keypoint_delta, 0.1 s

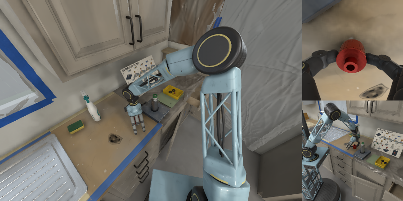R -117 689 502, 0 100 0, 34 0 -94, 48, tips 0 -39 165, 30 112 167, 0 33 161, -30 112 167. Base. Head 10 44. Camera 1640, 0 70 72, 100 0 0

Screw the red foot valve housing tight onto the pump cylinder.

R499465500505500486494500514t500511495i500492505m500486494r500492505 B500500500
